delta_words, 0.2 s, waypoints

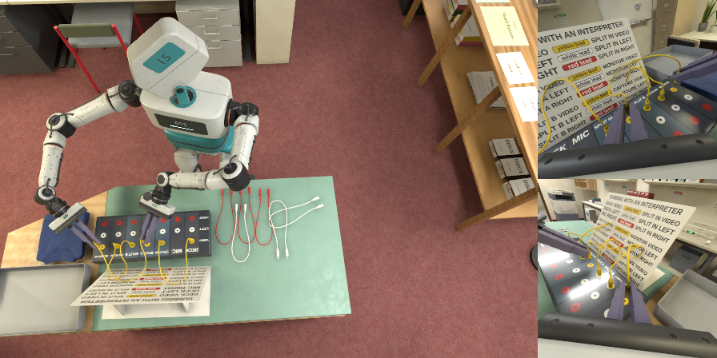R -643 1393 276, 63 50 -60, -69 0 -72, 11. L -456 1392 296, -38 50 -78, -90 0 43, 11. Base. Camera 1507, 2 93 37, 100 -2 0

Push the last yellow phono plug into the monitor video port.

R right 1 down 2 near 1 tipaway 0 close 11 L down 2 close 11 B500500500
